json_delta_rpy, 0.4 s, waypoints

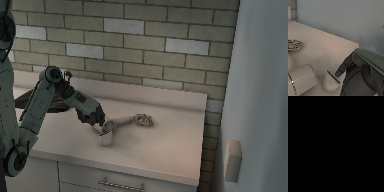R 449 -134 103, 32 -2 -95, -8 -100 0, 40, tips 20 15 149, 20 97 150, 8 53 89, -13 48 80. Camera -589 -576 671, 91 19 -37, 23 -97 4

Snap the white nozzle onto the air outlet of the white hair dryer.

{"arm": {"position": {"x": -31.2, "y": 13.3, "z": -13.2}, "rotation": {"roll": -2.0, "pitch": -15.8, "yaw": -20.1}, "middle": {"middle_x": 0.0, "middle_y": 0.0, "middle_z": 0.1}, "ring": {"ring_x": 0.0, "ring_y": -0.1, "ring_z": -0.6}}}
